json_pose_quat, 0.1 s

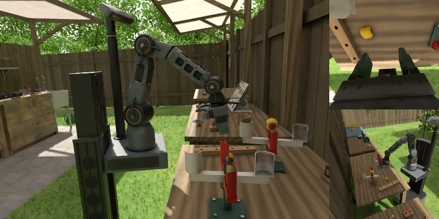R 416 -155 194, 17 -3 -98, -15 -99 1, 63. Base. Camera 124 -1038 468, 6 98 -19, 100 -7 -5
{"arm": {"position": [0.416, -0.155, 0.194], "rotation": [0.010, 0.994, -0.072, 0.087], "gripper": 0.063}, "base": [0.000, 0.000, 0.000]}

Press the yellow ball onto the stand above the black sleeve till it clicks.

{"arm": {"position": [0.434, -0.127, 0.148], "rotation": [0.005, 0.993, -0.068, 0.095]}}
